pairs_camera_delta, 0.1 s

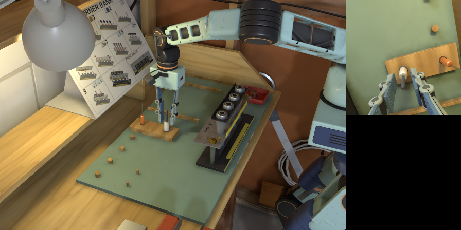R -19 6 1409, -2 85 53, -91 -23 35, 29. Base. Camera 835, 2 -85 -53

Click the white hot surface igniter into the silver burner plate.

position x=+0 y=+16 z=+10 rotation rx=+0.1 ry=-0.1 rz=+0.1 | base forward=+0 left=+0 turn_left=+0.0
